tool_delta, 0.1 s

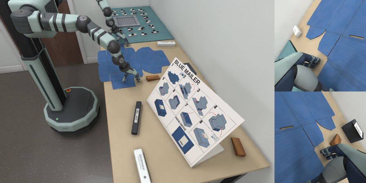R -39 714 808, -12 99 -7, 92 13 37, 81, tips 13 -10 103, 18 89 104, 3 91 104, -11 90 102. L -128 715 1262, -11 99 0, -99 -11 -3, 81, tips 13 10 103, 18 -89 104, 3 -90 104, -11 -90 102. Base. Camera 1511, 1 71 70, 100 -1 0

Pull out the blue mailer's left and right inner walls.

R500501506502501500500t500500500m500499501 L499500508497500500500m500501501 B500500500
